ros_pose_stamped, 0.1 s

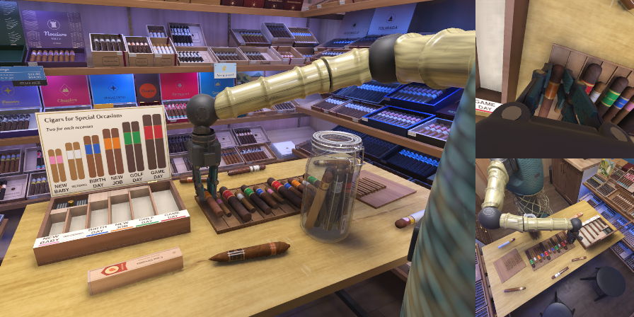R 779 -198 802, 0 -1 -100, -29 -96 1, 22. Base. Camera 156 228 1189, 70 -62 -36, -66 -76 1
pose: {position: {x: 0.7793, y: -0.1976, z: 0.8018}, orientation: {x: 0.989, y: -0.147, z: -0.002, w: 0.003}}
gripper: {position: 0.0219}
base: {forward: 0.0000, left: 0.0000, turn_left: 0.000}

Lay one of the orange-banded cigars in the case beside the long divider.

pose: {position: {x: 0.7867, y: -0.1856, z: 0.8364}, orientation: {x: 0.989, y: -0.147, z: 0.004, w: 0.004}}
gripper: {position: 0.0181}
base: {forward: -0.0001, left: 0.0000, turn_left: 0.000}
